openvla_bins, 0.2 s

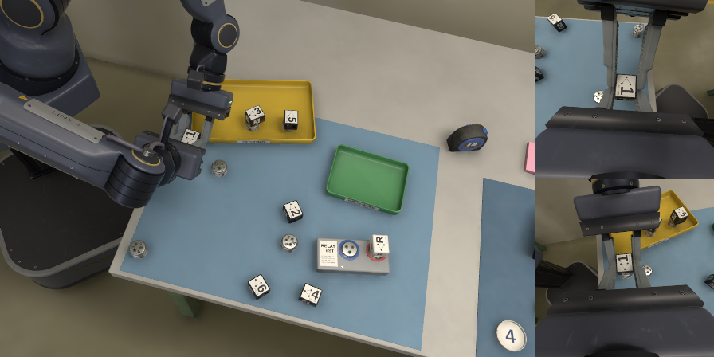R -152 -68 861, 17 -30 94, 95 31 -8, 29. L -150 -64 893, -25 91 34, -95 -29 8, 32. Camera 865, 6 -43 -90

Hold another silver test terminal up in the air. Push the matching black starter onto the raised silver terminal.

128 131 134 128 128 128 0 128 128 128 128 128 128 50
